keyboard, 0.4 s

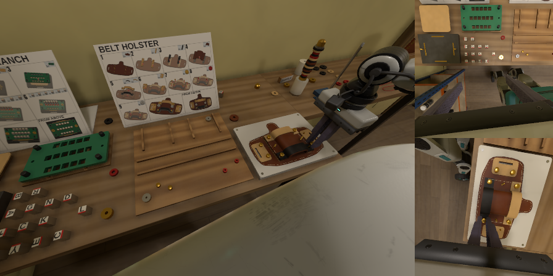R 356 415 309, 0 100 0, -31 0 95, 13. L -378 160 0, 0 100 0, 90 0 43, 128. Base. Head -25 52. Camera 474, 0 79 62, 100 0 0

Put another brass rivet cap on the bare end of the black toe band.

R> d1 f4 w1 x12
